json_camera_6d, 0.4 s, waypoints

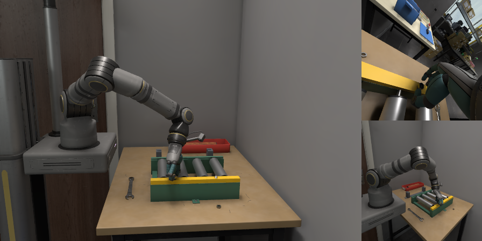R -21 193 965, -1 98 21, -34 20 -92, 15, tips 14 20 90, 15 59 91, 5 37 62. Base. Camera 465, 1 -98 -21
{"arm": {"position": [-0.021, 0.193, 0.965], "rotation": [0.939, 0.079, -0.336, -0.345, 0.196, -0.918], "gripper": 0.015, "thumb": [0.014, 0.020, 0.090], "index": [0.015, 0.059, 0.091], "middle": [0.005, 0.037, 0.062]}, "base": [0.000, 0.000, 0.000]}

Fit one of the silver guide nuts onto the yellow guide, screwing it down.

{"arm": {"position": [-0.020, 0.193, 0.964], "rotation": [0.759, -0.129, 0.638, 0.651, 0.168, -0.741], "gripper": 0.014, "thumb": [0.014, 0.020, 0.090], "index": [0.015, 0.059, 0.091], "middle": [0.005, 0.037, 0.062]}, "base": [0.000, 0.000, 0.000]}
